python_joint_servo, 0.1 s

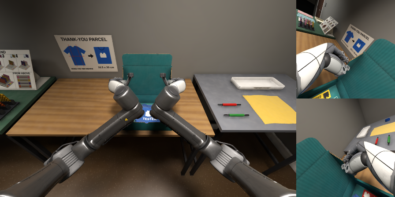R joints 36 17 -41 104 -30 -92 139, 725 -127 1044, 87 26 -42, 29 -96 2, 0, tips 18 44 133, 22 59 135, 7 59 134, -11 55 129. L joints 36 18 -40 105 -29 -92 138, 726 136 1042, 87 -26 -42, -29 -96 -1, 0, tips 18 -45 133, 25 -60 134, 6 -59 134, -11 -53 130. Torso joints 739. Base. Head 0 42. Camera 140 0 1445, 74 0 -67, 0 -100 0
right.servo_j([0.629, 0.301, -0.712, 1.821, -0.521, -1.601, 2.418])
right.gripper.move(0.000)
right.move_thumb(0.018, 0.044, 0.133)
right.move_index(0.022, 0.059, 0.135)
right.move_middle(0.007, 0.059, 0.134)
right.move_ring(-0.011, 0.055, 0.129)
left.servo_j([0.624, 0.319, -0.705, 1.831, -0.500, -1.602, 2.417])
left.gripper.move(0.000)
left.move_thumb(0.018, -0.045, 0.133)
left.move_index(0.025, -0.060, 0.134)
left.move_middle(0.006, -0.059, 0.134)
left.move_ring(-0.011, -0.053, 0.130)
torso.move(0.739)
base.move(0.000, 0.000, 0.000)
head.move(-0.002, 0.732)

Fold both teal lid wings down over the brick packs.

right.servo_j([0.597, 0.307, -0.733, 1.836, -0.567, -1.568, 2.447])
right.move_thumb(0.010, 0.071, 0.120)
right.move_index(0.021, 0.040, 0.126)
right.move_middle(0.006, 0.052, 0.131)
left.servo_j([0.591, 0.324, -0.730, 1.843, -0.555, -1.566, 2.451])
left.move_thumb(0.010, -0.071, 0.119)
left.move_index(0.022, -0.044, 0.128)
left.move_middle(0.006, -0.051, 0.130)
left.move_ring(-0.011, -0.052, 0.129)
